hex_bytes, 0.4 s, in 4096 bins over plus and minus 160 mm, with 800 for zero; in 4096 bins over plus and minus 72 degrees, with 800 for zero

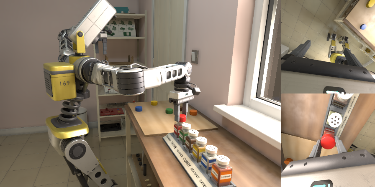R 174 334 872, 1 100 -1, -74 0 -67, 43. L -266 92 1455, 0 100 0, 58 0 -82, 110. Base. Camera 452, 0 25 97, 100 0 0

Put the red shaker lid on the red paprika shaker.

7FF7FF87A800800800B37800800800800800800000800800800
